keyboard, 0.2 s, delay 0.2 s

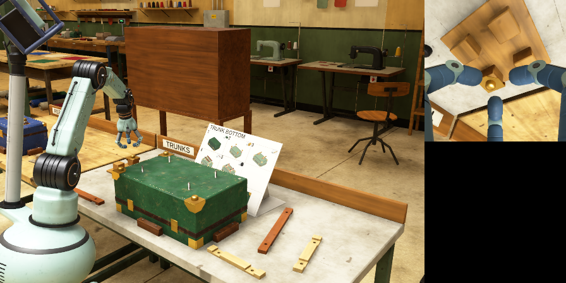R -398 631 1899, 4 99 15, -97 0 25, 33, tips 0 -24 133, 21 12 133, -21 12 132. Base. Camera 774, 0 31 95, 100 1 0

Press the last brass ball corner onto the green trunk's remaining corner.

> a4 f10 w36 k3 e4 j1
